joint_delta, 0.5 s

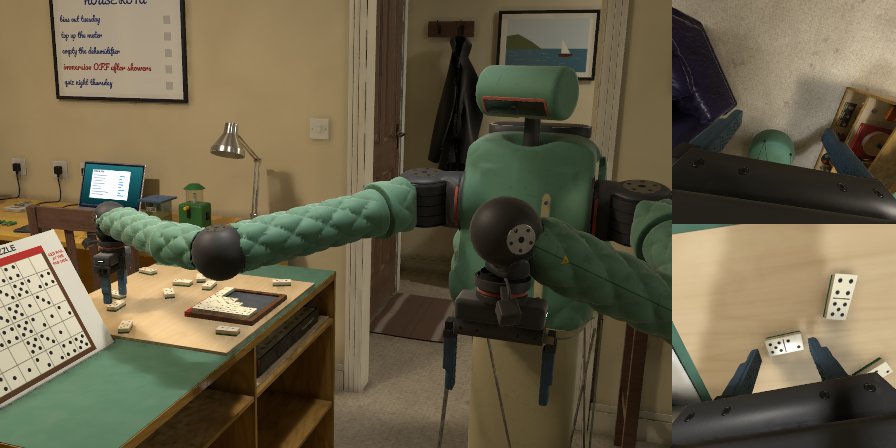R joints 82 33 95 86 97 90 -38, 293 -1022 48, 0 0 -100, -99 -15 0, 66. L joints 78 22 -57 84 74 -116 56, 873 54 242, 0 0 -100, 0 -100 0, 110. Torso joints 561. Base. Camera 1747 164 652, -91 -35 -22, -36 93 1

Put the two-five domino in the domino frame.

R494500512498506491500500 B500500500
